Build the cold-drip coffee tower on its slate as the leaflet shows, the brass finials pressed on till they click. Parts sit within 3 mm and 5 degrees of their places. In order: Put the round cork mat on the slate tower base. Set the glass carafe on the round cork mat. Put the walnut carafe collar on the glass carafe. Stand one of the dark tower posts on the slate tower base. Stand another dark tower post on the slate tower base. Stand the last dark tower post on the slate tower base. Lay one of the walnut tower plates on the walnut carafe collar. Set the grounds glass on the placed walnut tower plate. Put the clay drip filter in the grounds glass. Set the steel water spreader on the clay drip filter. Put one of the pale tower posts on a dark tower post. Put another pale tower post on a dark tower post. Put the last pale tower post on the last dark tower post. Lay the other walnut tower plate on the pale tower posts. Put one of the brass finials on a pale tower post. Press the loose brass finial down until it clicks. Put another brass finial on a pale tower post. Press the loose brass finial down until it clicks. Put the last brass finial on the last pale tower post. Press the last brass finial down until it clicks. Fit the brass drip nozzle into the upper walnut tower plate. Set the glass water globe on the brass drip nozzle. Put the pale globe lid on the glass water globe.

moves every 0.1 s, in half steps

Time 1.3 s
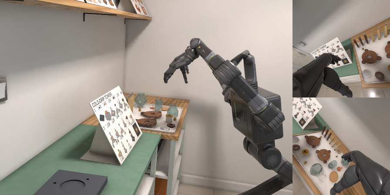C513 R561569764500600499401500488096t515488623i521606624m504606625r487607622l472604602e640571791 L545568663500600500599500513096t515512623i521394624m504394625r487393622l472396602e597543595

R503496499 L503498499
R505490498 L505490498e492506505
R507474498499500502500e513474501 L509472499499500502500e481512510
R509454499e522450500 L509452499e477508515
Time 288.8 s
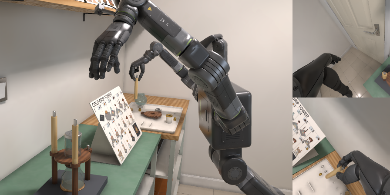C513 R490573696497600500402497483011t515533624i524559626m506558625r490542556l478542551e574574720 L474529457500600500543500590096t515512623i521394624m504394625r487393622l472396602e549526476

R516460393498504499500e465480495
R514464403500504500500e464476493 Le503496499
R512470419
R509476443500502500500
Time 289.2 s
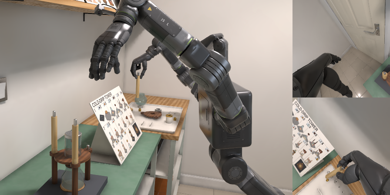C513 R493567678496600500401496485011t515533624i524559626m506558625r490542556l478542551e567570719 L474529457500600500543500590096t515512623i521394624m504394625r487393622l472396602e549526476

R507486466498502499500
R505492483
R504496491
R503496497
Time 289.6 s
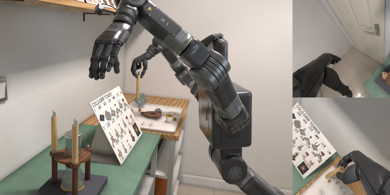C513 R493565674496600499401496486011t515533624i524559626m506558625r490542556l478542551e564568718 L474529457500600500543500590096t515512623i521394624m504394625r487393622l472396602e549526476

hold
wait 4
R502500501
hold
hold
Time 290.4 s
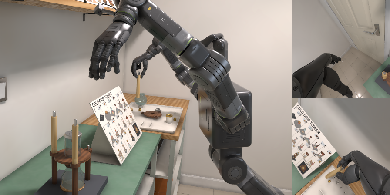C513 R493566675496600499401496486011t515533624i524559626m506558625r490542556l478542551e565568718 L474529457500600500543500590096t515512623i521394624m504394625r487393622l472396602e549526476

hold
B500503500
B502512500
B504525499
B506538499
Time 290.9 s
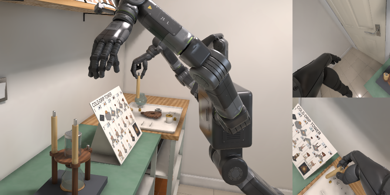C513 R493566671496600499401496486011t515533624i524559626m506558625r490542556l478542551e564568713 L474528454500600499543501590096t515512623i521394624m504394625r487393622l472396602e549526471

B508548499
B509556499
B510562499
B510563499
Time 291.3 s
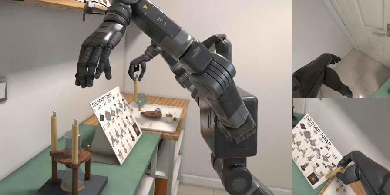C513 R491565647496600500401496486011t515533624i524559626m506558625r490542556l478542551e562568690 L470529429500600500543500590096t515512623i521394624m504394625r487393622l472396602e546526448

B510562499
B509558499
B508552499
B507542499
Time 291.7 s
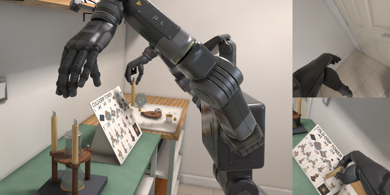C513 R488565622497600500401497487011t515533624i524559626m506558625r490542556l478542551e560568665 L467529404500600500543500590096t515512623i521394624m504394625r487393622l472396602e543526423

B505530499
B502517499
hold
hold
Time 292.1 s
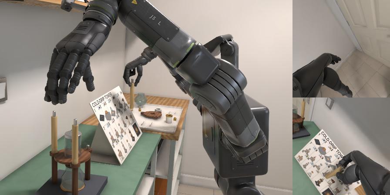C513 R487566613497600500401497487011t515533624i524559626m506558625r490542556l478542551e560569657 L466529396500600500544500590096t515512623i521394624m504394625r487393622l472396602e542525415

hold
hold
hold
hold
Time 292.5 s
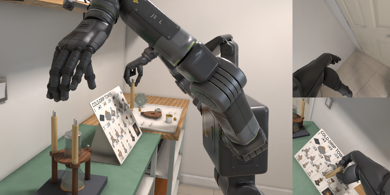C513 R487566614496600499401496487011t515533624i524559626m506558625r490542556l478542551e559568657 L466529397500600500544500590096t515512623i521394624m504394625r487393622l472396602e542526415

hold
hold
R499498491
R495496474
